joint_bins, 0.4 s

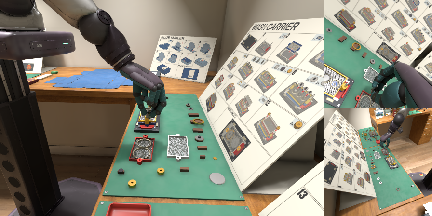R joints 60 64 50 108 63 -17 -118, 549 -108 979, 0 0 -100, 98 18 0, 9, tips 15 36 125, 23 58 125, 6 60 126, -10 43 56, -22 42 51. Torso joints 856. Base. Camera 690 -547 1186, -21 89 -39, 97 24 3

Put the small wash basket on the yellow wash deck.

123 142 142 147 99 107 141 0 128 128 128 128 128 128 128 128 128 128 128 128 128 128 128 128 128 128 128
